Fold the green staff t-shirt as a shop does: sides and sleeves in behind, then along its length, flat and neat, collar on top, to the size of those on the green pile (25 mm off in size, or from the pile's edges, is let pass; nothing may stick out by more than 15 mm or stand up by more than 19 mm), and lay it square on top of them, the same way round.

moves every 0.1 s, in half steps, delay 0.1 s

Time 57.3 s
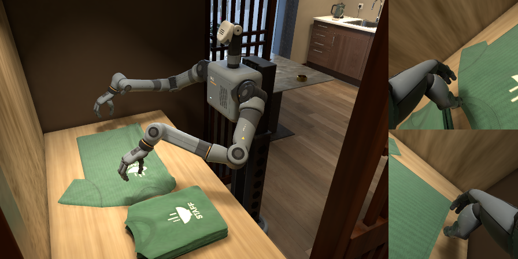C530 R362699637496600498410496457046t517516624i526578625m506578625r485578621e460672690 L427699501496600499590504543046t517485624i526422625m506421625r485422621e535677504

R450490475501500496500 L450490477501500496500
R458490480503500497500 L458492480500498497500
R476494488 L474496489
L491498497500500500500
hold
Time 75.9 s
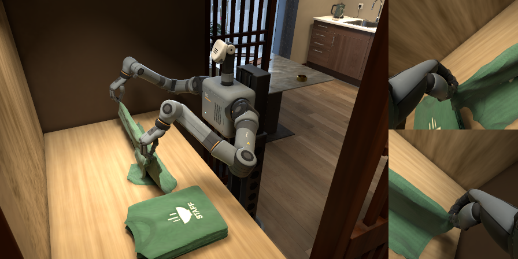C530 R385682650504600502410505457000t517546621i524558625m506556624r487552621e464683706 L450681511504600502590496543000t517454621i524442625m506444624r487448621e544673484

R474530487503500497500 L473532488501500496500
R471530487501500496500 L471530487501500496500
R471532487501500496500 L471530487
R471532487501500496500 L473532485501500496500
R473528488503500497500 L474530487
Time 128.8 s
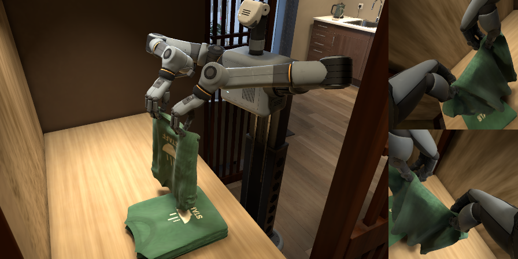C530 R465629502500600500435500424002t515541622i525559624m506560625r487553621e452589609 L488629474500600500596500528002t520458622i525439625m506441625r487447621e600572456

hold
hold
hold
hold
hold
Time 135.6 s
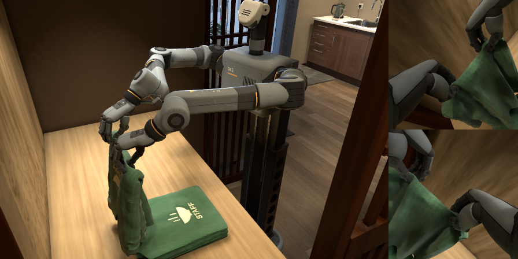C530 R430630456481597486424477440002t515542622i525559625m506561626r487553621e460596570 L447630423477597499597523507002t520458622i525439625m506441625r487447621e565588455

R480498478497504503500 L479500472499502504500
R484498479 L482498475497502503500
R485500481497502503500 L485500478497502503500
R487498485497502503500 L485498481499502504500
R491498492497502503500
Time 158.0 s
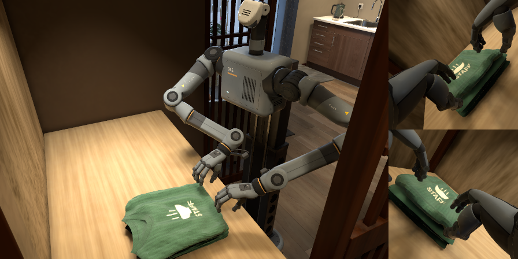C530 R510701493473594479425466444055t516511624i527582625m506582625r484583621e471643571 L527701456465594499594535504054t517488623i527418625m506418625r484417621e644624471

R484456496508500488500 L486456492501500484500
R476454494508500488500i500501500m500502500r500502500 L480454489500500486500t500502500i500498500m500499500r500498500
R474452492510500487500i500501500 L477452487500500486500
R476454494510500487500t501499500i500502500 L477452487501500484500m500498500
R476454494508500488500m500501500r500501500 L477452484501500484500t500501500i500499500
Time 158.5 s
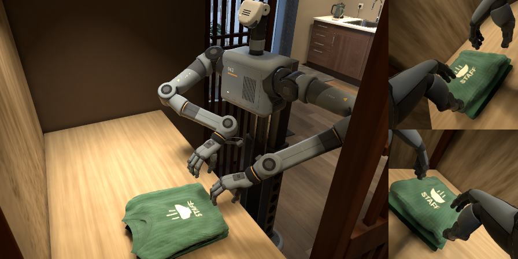C530 R506690492482597486422478442059t516509624i527584625m506585625r484585621e466639574 L524690454477597499597523504059t517491623i527415625m506416625r484415621e637608463

R476454494508500488500t500498500m500501500r500501500e483474509 L480452484500500486500t500501500i500499500r500499500
R476452494508500488500m500501500r500501500e485470505 L478450485500500486500t500501500
R480460495508500491500 L483458492501500487500
R491480497 L491478497
R497494500
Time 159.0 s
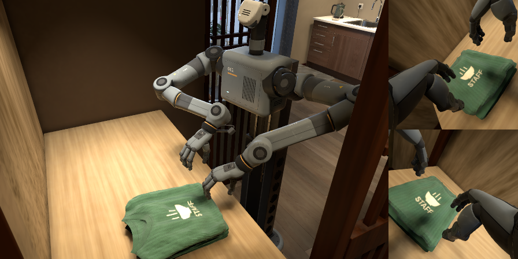C530 R499677491493600495420492441062t517507624i527586625m506586625r484586621e462632577 L519677450491600499600509504061t517492624i527414625m506414625r484414621e629596459

hold
hold
R487498496501500499500 L488496492
R473494494 L477494484500500497500
R462492491500500497500 L467492477
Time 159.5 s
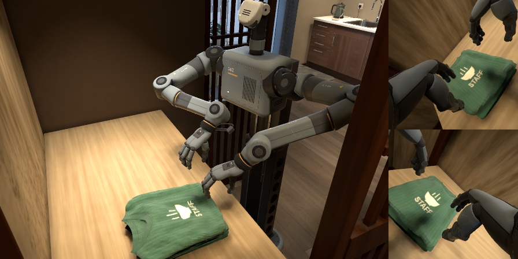C530 R499677491494600495420492441062t517507624i527586625m506586625r484586621e461632577 L518677449491600499600509504061t517492624i527414625m506414625r484414621e629597459

R454492490501500496500 L462490473501500496500
R452490490 L460488470500500494500
R449488490503500497500 L460488470
R449486490504500496500 L458488469500500497500
R449488490e489480512 L458488469500500494500
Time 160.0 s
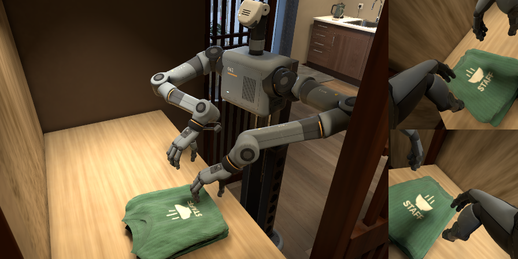C530 R487675488497600497420496440062t517507624i527586625m506586625r484586621e458629582 L508674442495600500600505504061t517492624i527414625m506414625r484414621e621605454

R452488487501500496500 L461488471
R454490490 L464490474500500497500
R460490493501500499500 L468490475500500497500
R470492494501500499500 L475492482500500497500
R483496498 L487494490
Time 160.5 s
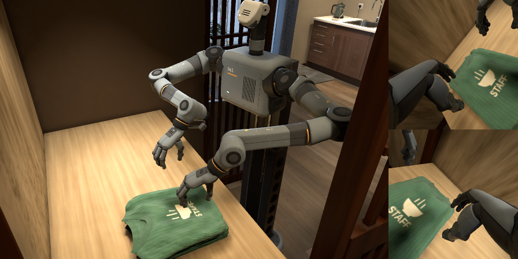C530 R473671485500600500420500440062t517507624i527586625m506586625r484586621e456625585 L498671433500600500600500504061t517492624i527414625m506414625r484414621e608612450

hold
hold
R503498500
hold
hold
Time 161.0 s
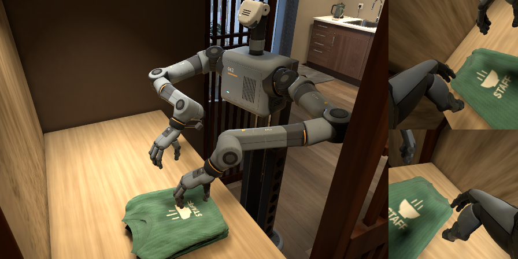C530 R472671485500600500420500440062t517507624i527586625m506586625r484586621e456625585 L497671433500600500600500504061t517492624i527414625m506414625r484414621e608612450

hold
hold
L500500500
hold
hold
R487496496501500499500 L488498492e484496496
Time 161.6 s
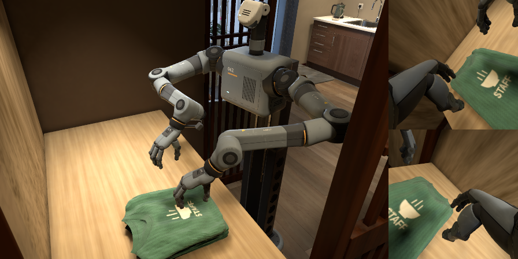C530 R472671484500600500420500440062t517507624i527586625m506586625r484586621e456625585 L497671432500600500600500504061t517492624i527414625m506414625r484414621e608612450

R471494492 L474496484499500499500
R459494488501500499500 L465494478500500497500
R452496487 L460496476
R447494486501500499500e497486500 L455494472500500497500
R447494486e497484497 L455492469
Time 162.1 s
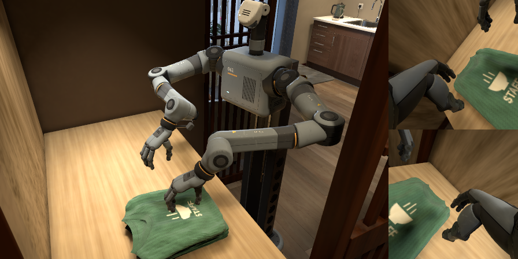C530 R462670482502600501420502440062t517507624i527586625m506586625r484586621e456624585 L489670427502600501600498504061t517492624i527414625m506414625r484414621e600614449

R447492486500500497500 L454490467499500499500
R447492486501500496500 L455492469500500497500
R447492486 L457492470500500497500
R452494487 L460494473
R460494490501500499500 L464494477499498499500
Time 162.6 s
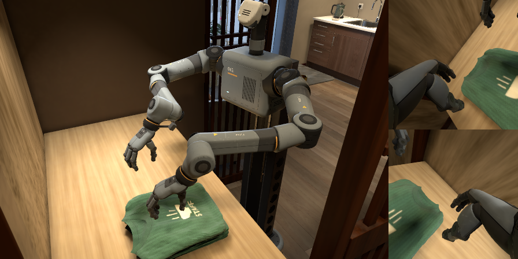C530 R448668478504600503420505441062t517507624i527586625m506586625r484586621e455620583 L477668418504600501600496504061t517492624i527414625m506414625r484414621e583617449

R470494491 L473496482
R483496495 L486496489499500499500
L497498497
hold
hold
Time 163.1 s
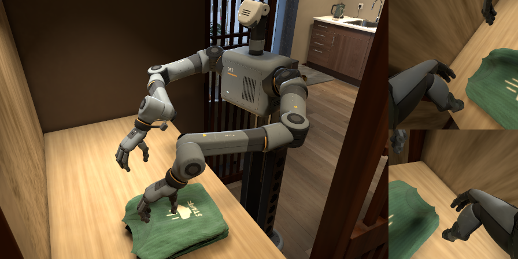C530 R442667476505600503420506440062t517507624i527586625m506586625r484586621e456619582 L471667415506600500600494504061t517492624i527414625m506414625r484414621e574617451

hold
hold
Lt505498501i500496500m500499500
Lt531482499i502484498m500489501r500495500
Lt551458487i504465489m500467498r498480499
Lt548436469i505455479m500446486r496460491
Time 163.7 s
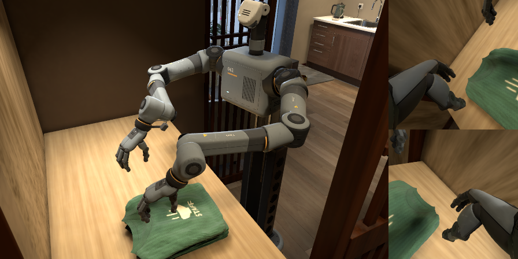C530 R443667476505600503420506440062t517507624i527586625m506586625r484586621e456620582 L472667415505600500600494504062t528488625i528408624m506411625r484413621e574617451

Lt517429456i504463476m500453481r496455482
Lt487443463i502480483m500473484r496466479
Lt481469480i501491491m500490491
Lm500493492r499493492
L500500500t494496498
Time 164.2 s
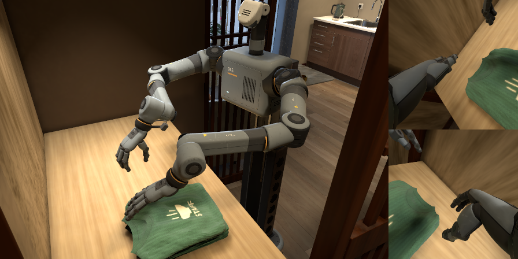C530 R443667476505600503420506440062t517507624i527586625m506586625r484586621e456620582 L472667415505600500600495504028t562399575i533358597m506352606r478358600e574617451

Rt505502500i500504500m500501500 Lr500498498
Rt531519499i502515498m500512501r500505500 Lm500499499
Rt552543487i504539487m500528501r499515499 Lt499500500
Rt548564468i505546477m500548490r496537492
Rt517571456i504536477m500547481r496544484
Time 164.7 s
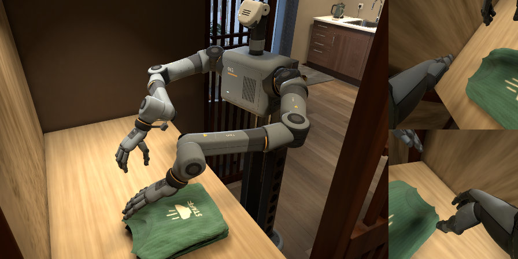C530 R443667476505600503420506440059t561535618i530614618m506608626r483597621e456620582 L472667415505600500600495504028t558397574i533357597m506347601r478355597e574617451

Rt487556463i502518485m500534479r497534482
Rt480531480i501508492r498516489
Rt488511494m500508492r499509491
Rt495504498r499507493
R503506500499498501500 L503506503500500503500
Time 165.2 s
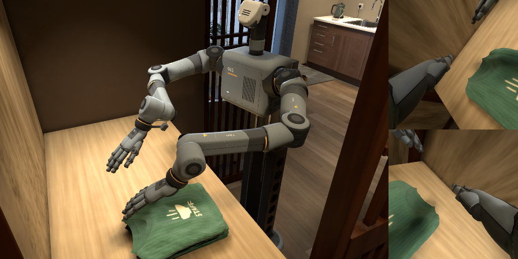C530 R443667476505600503420506440029t560602575i533642597m506652603r479641600e456620582 L472667415505600500600495504028t558397574i533357597m506347601r478355597e574617451

R508516500494492503500r500502498 L506516508500502506500
R516526501492488506500t500499500 L512526514500502508500
R518530501490484507500t500499500 L515532517500502511500
R523536499487482507500t499500500e496516524 L516536518500504514500
R523540499487480507500e498520526 L518540519499504516500
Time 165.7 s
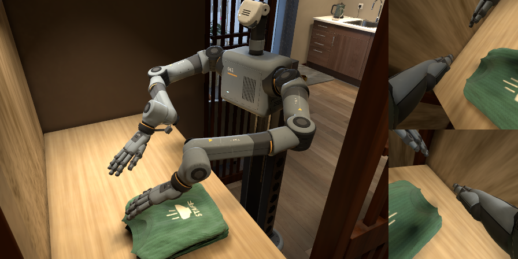C530 R446673476500600497426498432029t558603574i533642597m506653601r478644597e455624587 L474673418498600500600502503028t558397574i533357597m506347601r478355597e583621450

R523542499486480509500 L519544521500504517500
R525546499486478509500 L518546522502504516500
R525548499486476509500 L519548523500504517500e538518503
R525548499485476510500 L519548523500504517500
R525548499483476509500 L522550523500504517500
